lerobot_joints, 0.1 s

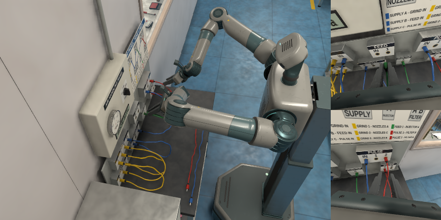R joints 104 41 -124 121 40 -76 -67, 682 -271 230, 67 -22 -71, -32 -95 0, 30. L joints 103 7 -123 101 48 -67 -66, 722 -20 214, 71 2 -71, 1 -100 -1, 16. Torso joints 787. Base. Camera 325 1038 1515, 18 -63 -75, -97 -23 -4
{"right_j1.pos": 103.7, "right_j2.pos": 40.8, "right_j3.pos": -123.5, "right_j4.pos": 120.7, "right_j5.pos": 39.8, "right_j6.pos": -75.7, "right_j7.pos": -66.7, "right_grip.pos": 23, "left_j1.pos": 102.8, "left_j2.pos": 6.6, "left_j3.pos": -123.3, "left_j4.pos": 100.8, "left_j5.pos": 47.7, "left_j6.pos": -66.7, "left_j7.pos": -66.3, "left_grip.pos": 12, "t1.pos": 787.3, "forward.pos": 0.0, "left.pos": 0.0, "turn_left.pos": 0.0}

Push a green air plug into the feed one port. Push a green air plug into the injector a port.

{"right_j1.pos": 104.6, "right_j2.pos": 42.5, "right_j3.pos": -124.4, "right_j4.pos": 120.2, "right_j5.pos": 40.9, "right_j6.pos": -76.9, "right_j7.pos": -65.8, "right_grip.pos": 23, "left_j1.pos": 100.6, "left_j2.pos": 4.4, "left_j3.pos": -123.4, "left_j4.pos": 93.8, "left_j5.pos": 47.6, "left_j6.pos": -63.4, "left_j7.pos": -69.2, "left_grip.pos": 0, "t1.pos": 786.2, "forward.pos": 0.1, "left.pos": 0.0, "turn_left.pos": 0.0}
